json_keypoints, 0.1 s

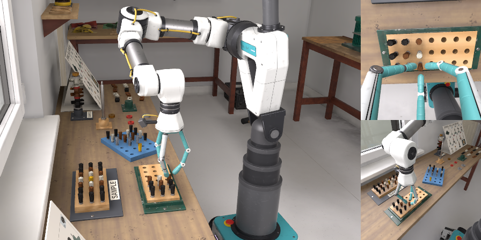R 396 126 72, 0 0 -100, -59 -81 0, 21, tips 0 -17 199, 15 8 199, -15 9 199. Base. Camera 690 1234 700, -26 -89 -37, -96 27 2
{"arm": {"points": [396.3, 126.2, 191.9, 408.5, 143.0, 71.9, 384.4, 109.6, 71.8], "thumb": [0.0, -16.9, 198.9], "index": [14.6, 8.3, 199.5], "middle": [-14.9, 8.7, 199.2]}, "base": [0.0, 0.0, 0.000]}

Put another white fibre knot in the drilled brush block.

{"arm": {"points": [406.4, 96.9, 218.8, 419.2, 113.2, 98.8, 393.5, 80.9, 98.7], "thumb": [0.0, -17.1, 198.9], "index": [14.3, 8.8, 199.4], "middle": [-15.1, 8.6, 199.1]}}
